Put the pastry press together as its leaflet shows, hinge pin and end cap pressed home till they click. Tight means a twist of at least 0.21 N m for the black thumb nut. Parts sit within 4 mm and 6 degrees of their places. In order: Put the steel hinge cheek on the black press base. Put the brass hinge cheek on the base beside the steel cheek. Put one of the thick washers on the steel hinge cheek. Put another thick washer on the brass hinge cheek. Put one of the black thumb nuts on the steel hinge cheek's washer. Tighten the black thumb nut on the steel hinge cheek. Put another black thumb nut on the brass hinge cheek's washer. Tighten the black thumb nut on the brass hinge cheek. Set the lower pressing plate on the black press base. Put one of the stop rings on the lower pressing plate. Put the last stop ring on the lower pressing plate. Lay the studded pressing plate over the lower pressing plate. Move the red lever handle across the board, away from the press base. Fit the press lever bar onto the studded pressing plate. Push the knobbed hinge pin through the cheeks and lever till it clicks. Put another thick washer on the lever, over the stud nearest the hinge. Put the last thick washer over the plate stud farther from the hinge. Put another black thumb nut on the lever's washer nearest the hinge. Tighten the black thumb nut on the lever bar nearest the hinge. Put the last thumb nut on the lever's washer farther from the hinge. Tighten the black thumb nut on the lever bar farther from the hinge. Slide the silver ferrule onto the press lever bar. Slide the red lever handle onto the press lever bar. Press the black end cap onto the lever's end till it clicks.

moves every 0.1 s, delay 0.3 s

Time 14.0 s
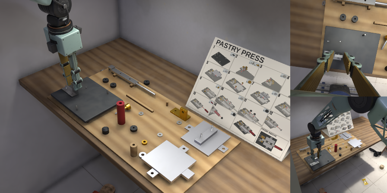C537 R426684526505600506570501429039e367525450

R534491489501500499500
R545498485
R552501482501500499500
R555501482502500498500
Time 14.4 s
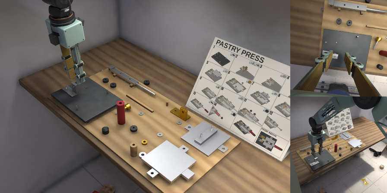C537 R430677524506600506570500429047e367520446

R555500482
R556500481502500497500
R556501481
R556500481502500497500
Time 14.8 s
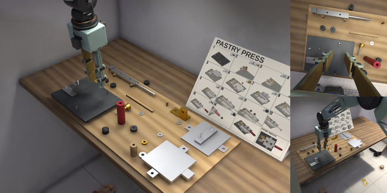C537 R454676516507599508570501429047e379525440

R556501482502501497500
R556500481502501496500
R555500481
R555501482502500497500
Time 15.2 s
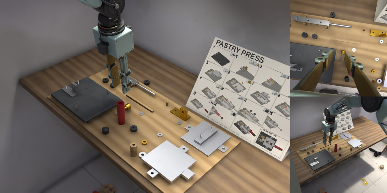C537 R476676509508599509570501429047e392533434

R556501482502500496500
R556501481502500496500
R555501482502500496500
R554502483502501497500
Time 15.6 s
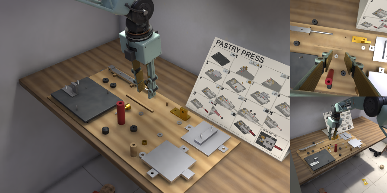C537 R500676501510599511570501429047e404545428

R545506486502501497500
R534512490502500497500
R520516495
R510517499
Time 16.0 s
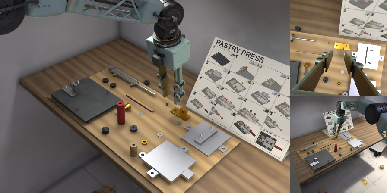C537 R526676492512598513570501428047e416562422

R503512501
hold
hold
hold
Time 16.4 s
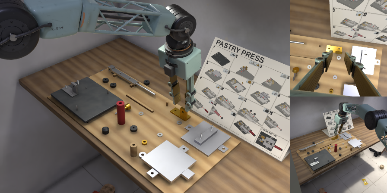C537 R534683489513598515570501429047e422576419

hold
hold
R500500501
hold
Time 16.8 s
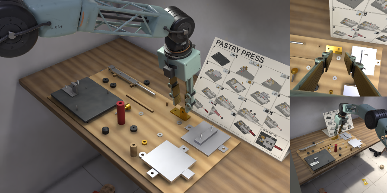C537 R534683489514598515570501429047e422574419

hold
hold
R500502501
R500506501
R501511502
